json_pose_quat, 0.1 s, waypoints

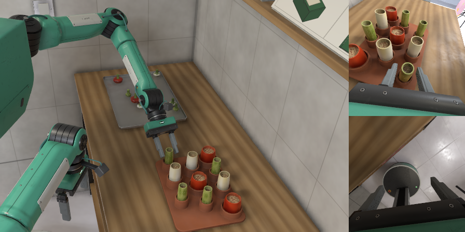R 396 -150 1040, 0 0 -100, 0 -100 0, 110. L 579 231 933, 47 -62 -62, -79 -61 1, 45. Base. Camera 767 -844 1854, -13 81 -57, 98 19 5
{"right": {"position": [0.396, -0.150, 1.040], "rotation": [0.000, 1.000, 0.000, -0.001], "gripper": 0.110}, "left": {"position": [0.579, 0.231, 0.933], "rotation": [0.195, 0.809, -0.397, 0.387], "gripper": 0.045}, "base": [0.000, 0.000, 0.000]}

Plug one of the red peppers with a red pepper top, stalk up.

{"right": {"rotation": [0.000, 1.000, 0.000, 0.000]}, "left": {"position": [0.574, 0.239, 0.946], "rotation": [0.191, 0.812, -0.398, 0.383]}, "base": [0.000, -0.001, 0.000]}
